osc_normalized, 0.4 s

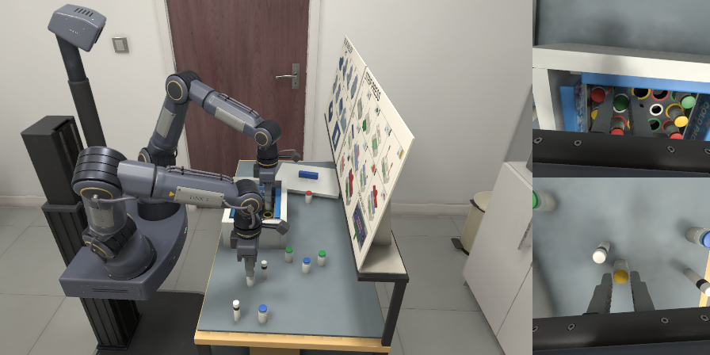R 457 -265 70, 0 -1 -100, 1 -100 1, 23. L 486 33 96, 0 0 -100, 1 -100 0, 19. Base. Camera 559 -954 774, -7 85 -52, 100 7 -2

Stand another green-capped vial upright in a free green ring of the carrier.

[-0.001, -0.002, -0.058, 0.005, -0.010, 0.002, 0.35, -0.001, -0.003, -0.101, 0.000, 0.000, 0.000, 1.00, 0.000, 0.000, 0.000]
